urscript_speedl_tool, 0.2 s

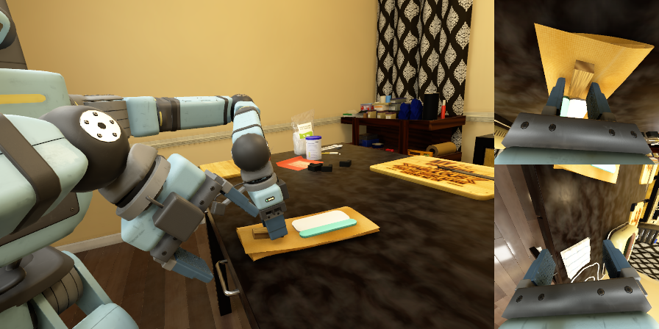R -46 154 272, 61 74 30, 66 -68 33, 80. L 32 268 492, 20 98 4, -21 0 98, 38. Camera 310, -2 24 97, 99 10 0

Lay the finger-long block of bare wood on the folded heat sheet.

speedl(in_tool([0.000, 0.000, 0.000, 0.00, 0.00, 0.00]), a=5) # right
rq_move(38) # right
speedl(in_tool([-0.021, -0.002, -0.094, 0.00, 0.00, 0.00]), a=5) # left
rq_move(153) # left
